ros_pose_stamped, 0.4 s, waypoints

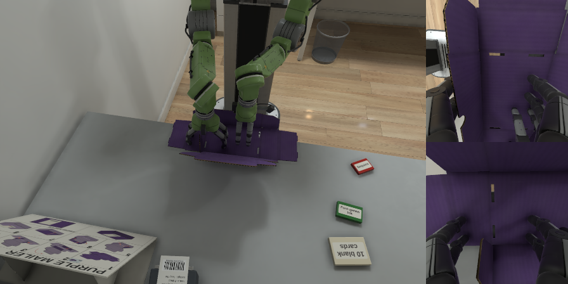R 555 -82 816, 0 0 -100, -6 100 0, 107, tips 19 -61 147, 18 62 146, -18 61 146, -18 -62 146. L 488 45 828, -1 0 -100, 100 5 -1, 106, tips 18 61 147, 18 -62 147, -18 -62 147, -18 61 147. Base. Camera 1117 86 1643, -55 -14 -82, -20 98 -3
right_pose: {position: {x: 0.5552, y: -0.0822, z: 0.8162}, orientation: {x: 0.028, y: -1.000, z: 0.001, w: 0.000}}
right_gripper: {position: 0.1070}
right_thumb: {thumb_x: 0.0188, thumb_y: -0.0613, thumb_z: 0.1469}
right_index: {index_x: 0.0184, index_y: 0.0617, index_z: 0.1460}
right_middle: {middle_x: -0.0184, middle_y: 0.0610, middle_z: 0.1460}
right_ring: {ring_x: -0.0184, ring_y: -0.0616, ring_z: 0.1463}
left_pose: {position: {x: 0.4885, y: 0.0451, z: 0.8282}, orientation: {x: -0.691, y: -0.723, z: 0.003, w: 0.004}}
left_gripper: {position: 0.1064}
left_thumb: {thumb_x: 0.0185, thumb_y: 0.0608, thumb_z: 0.1466}
left_index: {index_x: 0.0184, index_y: -0.0617, index_z: 0.1466}
left_middle: {middle_x: -0.0184, middle_y: -0.0618, middle_z: 0.1466}
left_ring: {ring_x: -0.0184, ring_y: 0.0606, ring_z: 0.1466}
base: {forward: 0.0000, left: 0.0000, turn_left: 0.000}

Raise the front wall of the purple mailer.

right_pose: {position: {x: 0.5520, y: -0.0837, z: 0.8040}, orientation: {x: 0.026, y: -1.000, z: 0.009, w: 0.009}}
right_gripper: {position: 0.1042}
right_thumb: {thumb_x: 0.0178, thumb_y: -0.0603, thumb_z: 0.1459}
right_index: {index_x: 0.0184, index_y: 0.0599, index_z: 0.1470}
right_middle: {middle_x: -0.0184, middle_y: 0.0610, middle_z: 0.1475}
right_ring: {ring_x: -0.0184, ring_y: -0.0601, ring_z: 0.1463}
left_pose: {position: {x: 0.4996, y: 0.0460, z: 0.8085}, orientation: {x: -0.691, y: -0.722, z: 0.002, w: 0.002}}
left_gripper: {position: 0.1053}
left_thumb: {thumb_x: 0.0185, thumb_y: 0.0607, thumb_z: 0.1467}
left_index: {index_x: 0.0184, index_y: -0.0606, index_z: 0.1469}
left_middle: {middle_x: -0.0184, middle_y: -0.0607, middle_z: 0.1470}
left_ring: {ring_x: -0.0184, ring_y: 0.0612, ring_z: 0.1468}
base: {forward: 0.0002, left: -0.0001, turn_left: 0.000}
